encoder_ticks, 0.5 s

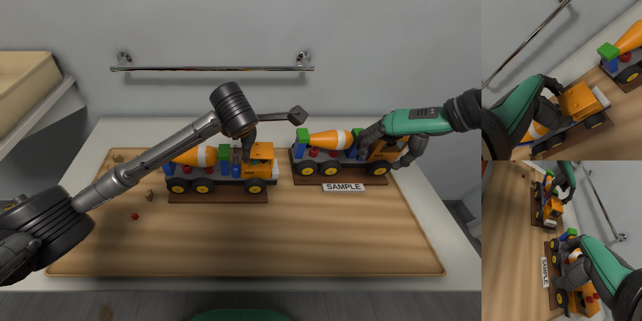R joints 60 87 -57 113 109 -56 -39, 439 -303 938, 1 -1 -100, 54 84 0, 50, tips 15 14 124, 23 79 125, 6 80 126, -10 40 66, -21 39 60. L joints 55 19 -58 107 20 -95 60, 502 -14 902, 1 -3 -100, -100 3 -1, 50, tips 15 -13 124, 24 -78 126, 7 -78 125, -10 -42 56, -22 -42 51. Torso joints 246. Base. Head 0 43. Camera 135 0 1293, 64 0 -77, 0 -100 0
2733,3044,1394,3338,3286,1413,1601,50,15,14,124,23,79,125,6,80,126,-10,40,66,-21,39,60,2671,2260,1389,3269,2275,972,2729,50,15,-13,124,24,-78,126,7,-78,125,-10,-42,56,-22,-42,51,246,0,0,2048,2048,2537

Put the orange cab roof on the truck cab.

2733,3043,1395,3337,3286,1412,1601,50,15,14,124,23,79,125,6,80,126,-10,40,66,-21,39,60,2667,2261,1386,3267,2272,976,2730,36,15,-23,123,23,-72,125,7,-74,124,-10,-43,56,-21,-41,52,245,0,0,2048,2049,2538
